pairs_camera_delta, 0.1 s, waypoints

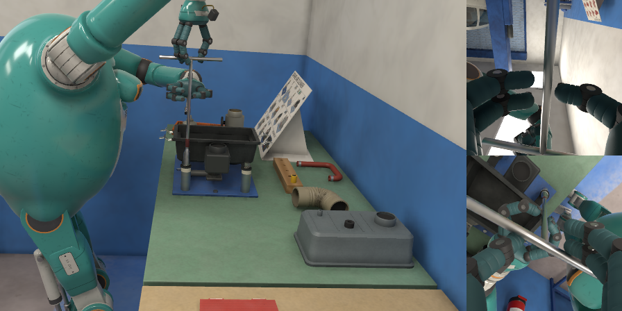R -108 -261 1312, -7 94 32, -66 20 -72, 40, tips 0 -29 145, 12 28 147, -12 28 146. L -123 -164 1345, 5 31 -95, 100 5 7, 18, tips 0 18 129, 12 -17 130, -12 -17 131. Base. Camera 572, 7 -94 -32

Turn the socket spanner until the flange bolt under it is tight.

R: position x=-3 y=-1 z=-2 rotation rx=-1.9 ry=+24.6 rz=+8.3 grip=+1 thumb thumb_x=+0 thumb_y=+0 thumb_z=+0 index index_x=+0 index_y=+0 index_z=+0 middle middle_x=+0 middle_y=+0 middle_z=+1 | L: position x=+0 y=+0 z=+0 rotation rx=+0.0 ry=+0.0 rz=-0.1 grip=-1 thumb thumb_x=+0 thumb_y=-1 thumb_z=+0 index index_x=+0 index_y=+0 index_z=+0 middle middle_x=+0 middle_y=+0 middle_z=+0 | base forward=+0 left=+0 turn_left=+0.0
